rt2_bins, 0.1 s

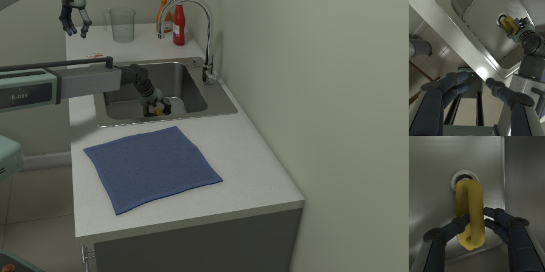R 769 -316 829, 46 -8 -88, 67 -62 41, 20, tips 0 -18 145, 12 19 146, -12 19 146. L 591 -100 1175, 0 0 -100, 0 -100 0, 31, tips 0 24 146, 12 -24 147, -12 -24 147. Camera -466 -1162 1717, 74 39 -55, 49 -87 5

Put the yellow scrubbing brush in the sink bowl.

0 128 128 128 128 128 128 244 128 128 128 128 128 128 128 128 128 128 128 128 128 128 128 191 128 128 128 128 128 128 128 128 128
